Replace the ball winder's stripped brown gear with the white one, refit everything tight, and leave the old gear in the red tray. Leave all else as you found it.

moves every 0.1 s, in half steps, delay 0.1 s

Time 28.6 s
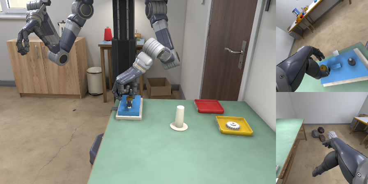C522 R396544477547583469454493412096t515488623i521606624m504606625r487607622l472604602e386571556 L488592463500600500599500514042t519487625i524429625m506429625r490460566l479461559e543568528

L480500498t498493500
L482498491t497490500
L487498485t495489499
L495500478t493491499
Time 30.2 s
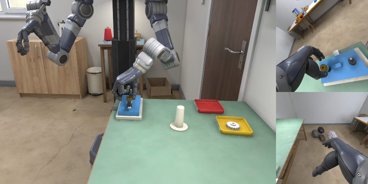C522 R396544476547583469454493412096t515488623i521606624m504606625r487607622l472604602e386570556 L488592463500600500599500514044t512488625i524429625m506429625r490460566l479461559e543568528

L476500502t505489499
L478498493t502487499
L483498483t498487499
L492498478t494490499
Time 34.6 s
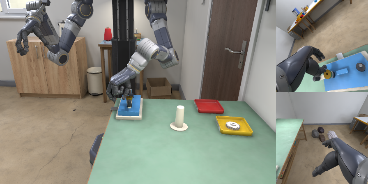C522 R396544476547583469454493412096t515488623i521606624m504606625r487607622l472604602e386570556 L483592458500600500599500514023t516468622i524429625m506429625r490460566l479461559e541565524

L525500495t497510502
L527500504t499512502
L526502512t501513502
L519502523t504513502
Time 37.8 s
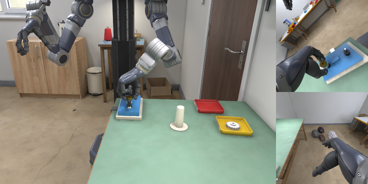C522 R396544476547583469454493412096t515488623i521606624m504606625r487607622l472604602e386570556 L492592461500600500600500493028t515480624i524437626m506436625r490460566l479461559e544563523

L503498500500444500500t501488498i499504498m500503498r500499498l500500498
L503498503500428500500t501483497i499507498m500505497r500500497
L503498503500420500500t501486497i499507498m500506498r500500497l501500497
L501496502500426500500t501486496i499510497m500509497r500500497
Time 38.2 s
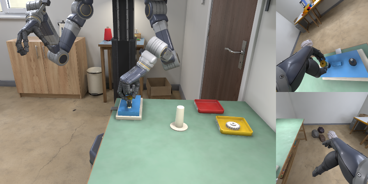C522 R396544476547583469454493412096t515488623i521606624m504606625r487607622l472604602e386570556 L492592461500600500592500539021t515473624i524438625m506437625r490460564l479461558e544570532

L501496502500436500500i498511497r500500497l501499497
L501498502500452500500t501487497r500500497
L501498502500468500500i498510497r500500497l500500498
L501496504500484500500r500499497l500500498
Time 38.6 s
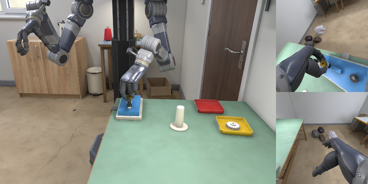C522 R396544476547583469454493412096t515488623i521606624m504606625r487607622l472604602e386570556 L492591461500600500567500574020t515473624i524438625m507438625r490460560l479460554e541575541

L501492504
hold
Lr500499498l500499498
hold
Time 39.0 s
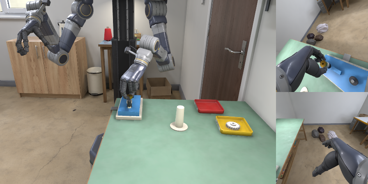C522 R396544476547583469454493412096t515488623i521606624m504606625r487607622l472604602e386570556 L492590461500600500564500577020t515473624i524439625m507438625r490459558l479460553e540576541

hold
L503488503t502485496r499499499l500499499
L504476502
L508462494
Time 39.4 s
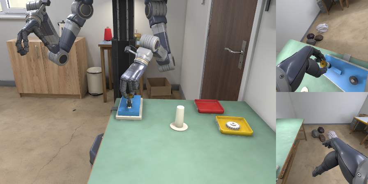C522 R396544476547583469454493412096t515488623i521606624m504606625r487607622l472604602e386570556 L492589461500600500564500577020t515473624i524439625m507438625r490458556l478459551e540575541

L513454481500496500500
L528468455500492500500
L542492435500490500500
L548516427500488500500
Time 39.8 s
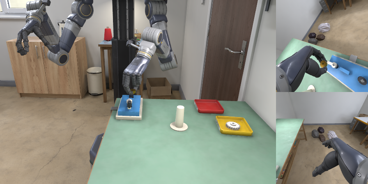C522 R396544476547583469454493412096t515488623i521606624m504606625r487607622l472604602e386570556 L497582454500600500561500579020t515473624i524439625m507438625r490458556l478458551e542572534

L547536429500488500500
L545550433498488501500
L540558439497490500500
L535568449499492498500
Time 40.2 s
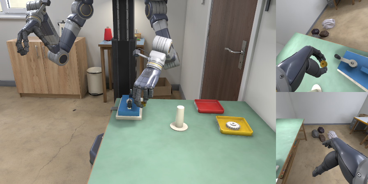C522 R396544476547583469454493412096t515488623i521606624m504606625r487607622l472604602e386570556 L507591438499600501554500584020t515473624i524439625m507438625r490458556l478458551e543568528

L527572458499492498500
L518564474
L509552489497498500500t501489497i499507498m499505498r500499500
L502538499t500496499i500502499m500502499
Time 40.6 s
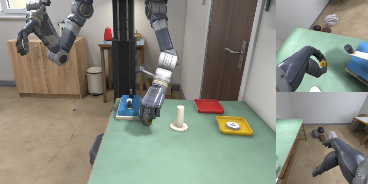C522 R396544476547583469454493412096t515488623i521606624m504606625r487607622l472604602e386570556 L512605430500600501550499586020t515473624i524439625m507438625r490458556l478458551e542566526

L500524503t500501500i500499500m500499500r500501500e504502502
L500512503t500502500i500498500m501498500r500501500
Lt500503500i500497500m500497500
Lt500504500i500496500m500496500
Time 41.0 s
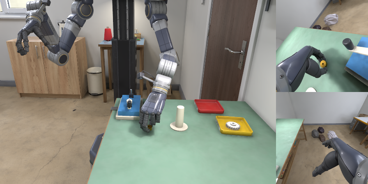C522 R396544476547583469454493412096t515488623i521606624m504606625r487607622l472604602e386571556 L512610430500600500550500587024t515476624i524437625m507436625r490458556l478458550e543567527

Lt500504500i500492500m500493500r500501502l501502502
Lt500499500i499495500m500496500r500501506l500502505
L500482503t500502500i499493500m500494500l500501504
L500460506500502500500l500501505
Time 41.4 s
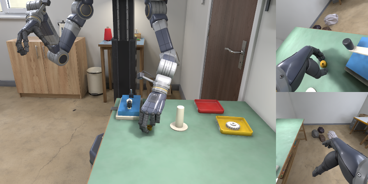C522 R396544476547583469454493412096t515488623i521606624m504606625r487607622l472604602e386571556 L512610430500600500550500587033t515478624i524430625m507430625r490459560l478460554e543567527

L493442516500512500500t500502500r500500502l501501504
L485432529500526500500r500500502l501501504
L479432537500534500500r500500502l501500502
L475440542500536500500r500500502
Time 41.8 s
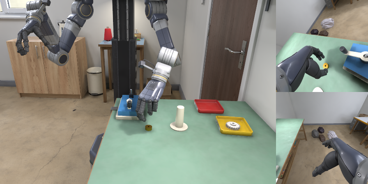C522 R396544476547583469454493412096t515488623i521606624m504606625r487607622l472604602e386571556 L510597434500600499561500579039t515480624i523426625m507426625r490459563l479461559e544566526

L474450543501538502500r500500502
L475456542501538502500
L475462542500538500500
L475466542500538500500
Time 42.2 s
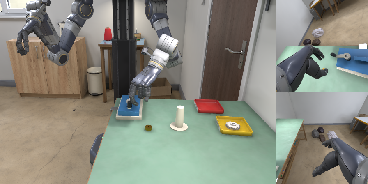C522 R396544476547583469454493412096t515488623i521606624m504606625r487607622l472604602e386571556 L504586443500600499581500559039t515480624i523426625m507426625r490459565l479461559e546564525

L475470542501538502500
L475476542501538502500
L475484542500538500500
L475490542500536500500
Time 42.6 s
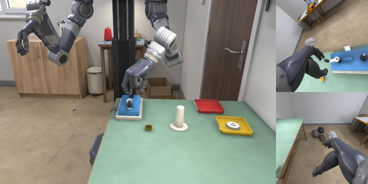C522 R396544476547583469454493412096t515488623i521606624m504606625r487607622l472604602e386571556 L498581452500600499594500533039t515480624i523426625m507426625r490459565l479461559e546563523

L477508541501536502500
L477528538503534500500
L483540530502524499500
L491542518500512500500
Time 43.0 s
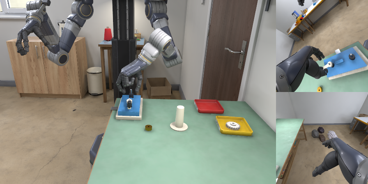C522 R396544476547583469454493412096t515488623i521606624m504606625r487607622l472604602e386571556 L493584460500600500600500508039t515480624i523426625m507426625r490459565l479461559e545563523

L498530507
L501512502500502500500
hold
hold
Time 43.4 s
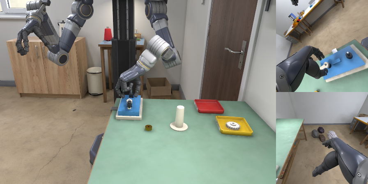C522 R396544476547583469454493412096t515488623i521606624m504606625r487607622l472604602e386571556 L492589461500600500600500504039t515480624i523426625m507426625r490459565l479461559e544565525

L501512502t500499500i500501500m500501500
L501526502t500495500i500505500m500504500e504504507
L500530503e504504507
L501524502i500505500m500504500
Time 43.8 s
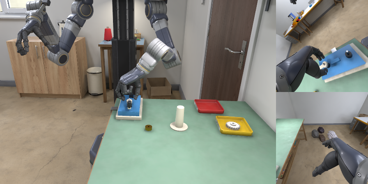C522 R396544476547583469454493412096t515488623i521606624m504606625r487607622l472604602e386571556 L492593461500600500600500504034t515478624i523429625m507429625r490459565l479461559e544566526

L501514502t500497500i500505500m500504500
Lt500497500i500505500m500504500
Lt500497500i500505500m500504500
Lt500496500i500505500m500504500
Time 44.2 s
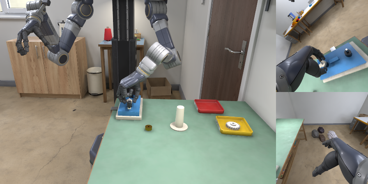C522 R396544476547583469454493412096t515488623i521606624m504606625r487607622l472604602e386571556 L492596461500600500600500504024t515474624i523435625m507434625r490459565l479461559e544566527

Lt500496500i500505500m500504500
Lt500496500i500501500m500504500
Lt500498500i500502500m500501500
Lt501492497i499505498m499503498r500500499l500500499
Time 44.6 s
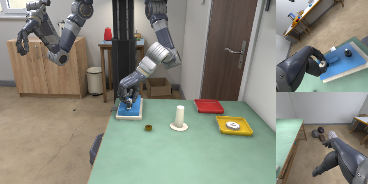C522 R396544476547583469454493412096t515488623i521606624m504606625r487607622l472604602e386571556 L492596461500600500600500504019t515472625i524438626m507437625r490459565l479461559e544566527

Lt501486495i499508497m499506497r500500497l500500497
Lt501489497i499506498m500505498l501500497
Lt501489497i499506498m500505498r500500497
Lr500500497l501499498
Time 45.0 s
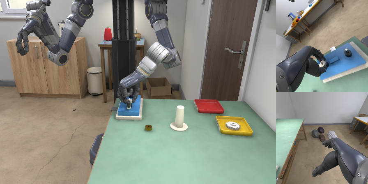C522 R396544476547583469454493412096t515488623i521606624m504606625r487607622l472604602e386571556 L492596461500600500600500504017t515470624i524439625m506437625r490460563l479461557e544566527

Li499507498m500506498l500500498
Lt500488497r500500497l500500498
Ll500500498
L503500500r500499497l500499498
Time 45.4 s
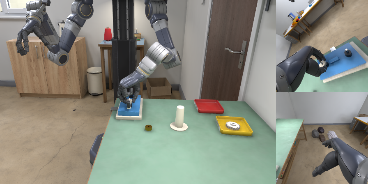C522 R396544476547583469454493412096t515488623i521606624m504606625r487607622l472604602e386571556 L492596461500600500600500504017t515470624i524439625m507437625r490460559l479461554e544566527

L503494500t501487497l500499498
L501486502i498507498
L501476502t501486496i498508497m499507497r499499499l500499499
L501470502m499508497
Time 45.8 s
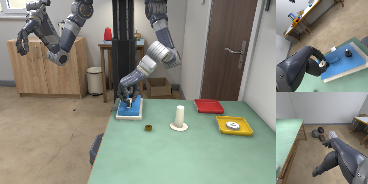C522 R396544476547583469454493412096t515488623i521606624m504606625r487607622l472604602e386571556 L492594461500600500600500504017t515470624i524439625m507437625r490459557l479460552e545566527

L501466502t502485495r500499499l500499499
L500464503r500499499
L499472490500494500500
L497486469500484500500
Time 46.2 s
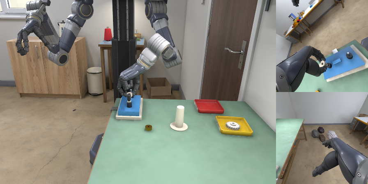C522 R396544476547583469454493412096t515488623i521606624m504606625r487607622l472604602e386571556 L493587461500600500600500505016t515470624i524440625m506438625r490458556l478459551e545564525

L494510447500474500500
L494534431498466501500
L493556427498462501500
L495568426500462500500
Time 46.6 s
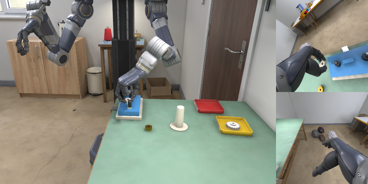C522 R396544476547583469454493412096t515488623i521606624m504606625r487607622l472604602e386571556 L491591448500600500597500525016t515470624i524440625m506438625r490457556l478458551e543562521

L497570437499468498500
L496564456497478500500
L499552474497486500500t500492498i499504499m500504499
L501538492t500501500i500501500m500501500
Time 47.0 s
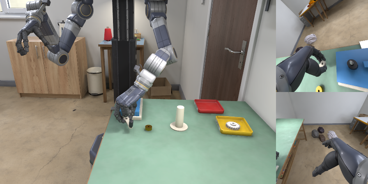C522 R396544476547583469454493412096t515488623i521606624m504606625r487607622l472604602e386571556 L490606436500600501590500545016t515470624i524440625m506438625r490457556l478458551e538560518

L500524500t500501500i500499500m500499500
Lt500502500i500497500m500497500
Lt500503500i500496500m500496500
Lt500505500i500493500m500494500r500501502l500501501
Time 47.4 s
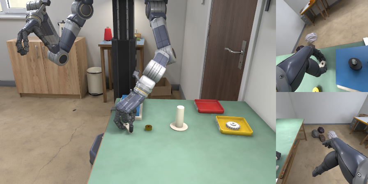C522 R396544476547583469454493412096t515488623i521606624m504606625r487607622l472604602e386571556 L490610435500600500589500546021t515472624i524437625m506435625r490457556l478458551e536561518

Lt500504500i500494500r500503503l501503503
L503492503t500501500i500497500m500498500r500502506l501502505
L502472506i500499500r500501504
L502452514500504500500r500500503l500500502
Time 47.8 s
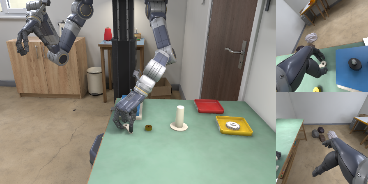C522 R396544476547583469454493412096t515488623i521606624m504606625r487607622l472604602e386571556 L490609435500600500589500546030t515476624i524431625m506431625r490460561l479461555e537561518

L504436536500514500500r500500502l500500502e522500505
L505432559500524500500r500500502e527504514
L507438576501530502500r500500502e524510519
L506448584501534502500r500500502l501500502
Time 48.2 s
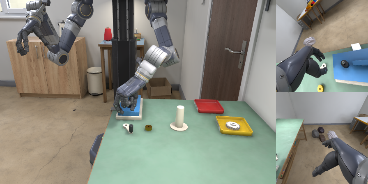C522 R396544476547583469454493412096t515488623i521606624m504606625r487607622l472604602e386570556 L490597442500600499593500537030t515476624i524431625m506431625r490460563l478461557e541562520

L506462587500536500500r500500502
L506474587500536500500r500500502
L506490587503536500500l500500501
L505504574503530500500
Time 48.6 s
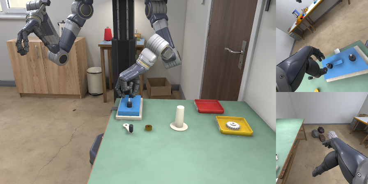C522 R396544476547583469454493412096t515488623i521606624m504606625r487607622l472604602e386570556 L492588463500600499600500509030t515476624i524431625m506431625r490460566l479461559e544566526

L505520549503520500500
L502526524500512500500
L501516510
hold
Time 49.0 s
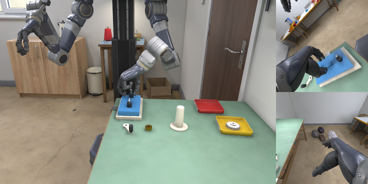C522 R396544476547583469454493412096t515488623i521606624m504606625r487607622l472604602e386570556 L492592471500600499600500496030t515476624i524431625m506431625r490460566l479461559e545570532

hold
L501514502t500498500i500502500m500502500
L501530502t500496500i500505500m500505500
L501534502t500496500
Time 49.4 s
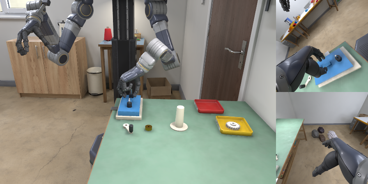C522 R396544476547583469454493412096t515488623i521606624m504606625r487607622l472604602e386570556 L492595472500600499600500495028t515475624i524432625m506432625r490460566l479461559e545570533

L501528502t500496500i500505500m500505500
L501516502t500496500i500505500m500505500
L500504503500500500500i500505500m500505500
Lt500497500i500505500m500505500
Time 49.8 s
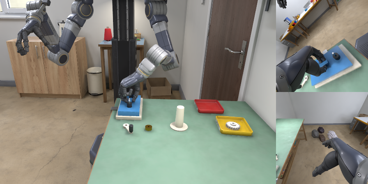C522 R396544476547583469454493412096t515488623i521606624m504606625r487607622l472604602e386570556 L492600471500600499600500496016t515469624i524439625m506439625r490460566l479461559e544571535

Lt500496500i500505500m500505500
Lt500498500i500505500m500505500
L501500502t500497499i499502499m500501499
Lt501490497i499504498m500503498r500500498l500499498
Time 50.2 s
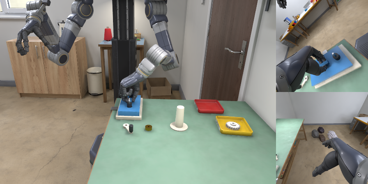C522 R396544476547583469454493412096t515488623i521606624m504606625r487607622l472604602e386570556 L492599472500600500600500495011t515469625i524443626m506443626r490460566l479461559e544572535

Lt501483494i498506497m500506496r500500497l501500497
L501496502t501483494i498507497m500507496r500500497l501500497
L501486502i498508497m500508496r500500497l501499497
L501474502r500500497l501499498
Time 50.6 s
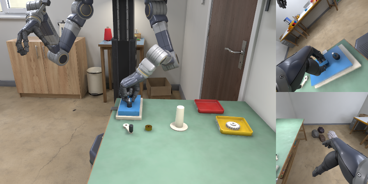C522 R396544476547583469454493412096t515488623i521606624m504606625r487607622l472604602e386570556 L492599472500600500600500495009t515467624i523442625m506442625r490460563l479461556e544571535

L500462503i499509497r500500497l500500498
L500454503r500500497l500500498
L501452502
L501452502r500499497l500499498
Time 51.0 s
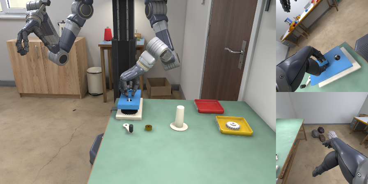C522 R396544476547583469454493412096t515488623i521606624m504606625r487607622l472604602e386570556 L492591472500600499600500496009t515467624i524443625m507443625r490460559l479460554e545570533

L501452502e509482477
L504452502e512480477
L520458502t502484495i498508497r499499499l500499499
L538468502
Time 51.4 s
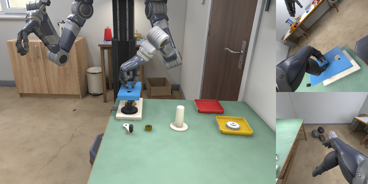C522 R396544476547583469454493412096t515488623i521606624m504606625r487607622l472604602e386571556 L493581472500600500600500495009t515467624i524443625m507443625r490459557l479459552e546567528

L562492499
L584522500r500498499
L588544501
L582556501
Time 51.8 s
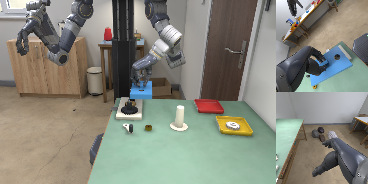C522 R396544476547583469454493412096t515488623i521606624m504606625r487607622l472604602e386570556 L508582471500600499600500496009t515467624i523443625m507443625r490458556l478458551e551566530

L574564500
L562568499500500500500
L543564501
L523554502t501488496i499506498m499506497
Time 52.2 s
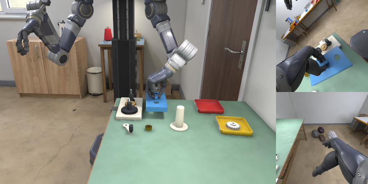C522 R396544476547583469454493412096t515488623i521606624m504606625r487607622l472604602e386570556 L523596471499600500600501496009t515467624i523443625m507443625r490457556l478458551e554569537

L510538502t500496499i500502499m500502499
L503524500t500501500i500499500m500499500
L500510503t500502500i500498500m500498500
L500502503t500503500i500497500m500497500
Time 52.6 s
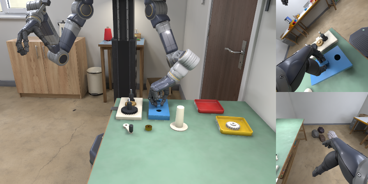C522 R396544476547583469454493412096t515488623i521606624m504606625r487607622l472604602e386570556 L525604471499600500600501496012t515468624i524442625m507441625r490457556l478458551e553571539

Lt500504500i500496500m500496500
Lt500504500i500494500m500494500r500502503l500501501
L498498501t500500501i500497500m500497500r500503504l501502505
L497484503t500507500i500490500m500490500r500502506l500501504
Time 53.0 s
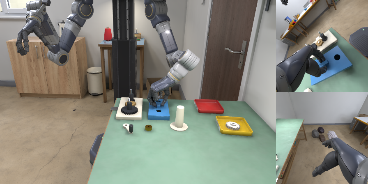C522 R396544476547583469454493412096t515488623i521606624m504606625r487607622l472604602e386570556 L525604471500600500600500496021t515473624i524436625m507436625r490458558l478459552e553571540

L494466502t500515500i500483500m500483500l500501503
L475458505t500519500i500480500m500480500l500500502
L447458511r500500502
L422466516r500500502l501500502e485502492
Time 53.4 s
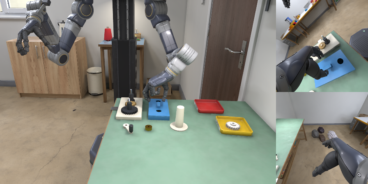C522 R396544476547583469454493412096t515488623i521606624m504606625r487607622l472604602e386570556 L521597471499600500600500496056t515488625i524418625m507417625r490460563l478460556e553570538

L408478518r500500502
L406494517r500500502l500500502
L412506517r500500502
L434514515
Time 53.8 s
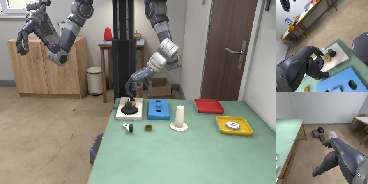C522 R396544476547583469454493412096t515488623i521606624m504606625r487607622l472604602e386570556 L501594475500600500600500496063t515492625i524414625m507414625r490460565l478460559e548572537

L460522508500500500500l501501501
L483518504
L495506504
hold
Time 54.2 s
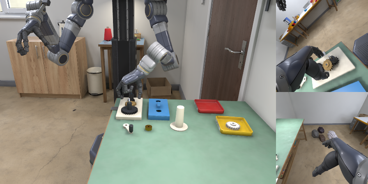C522 R396544476547583469454493412096t515488623i521606624m504606625r487607622l472604602e386570556 L493598476500600500600500496063t515492625i524414625m507414625r490460566l479461560e545573538

hold
L501516502t500499500i500502500m499502500
L501534502t500496500i500505500m499505500
L501538502i500505500
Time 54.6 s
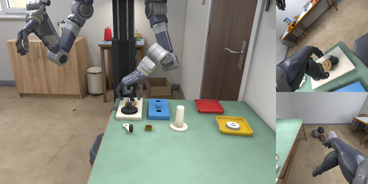C522 R396544476547583469454493412096t515488623i521606624m504606625r487607622l472604602e386570556 L493600476500600500600500496062t515492625i524415625m506415625r490460566l479461560e544573539

L501530502t500496500i500505500m500505500
L501518502t500496500i500505500m500505500
Lt500496500i500505500m500505500
Lt500496500i500505500m500505500
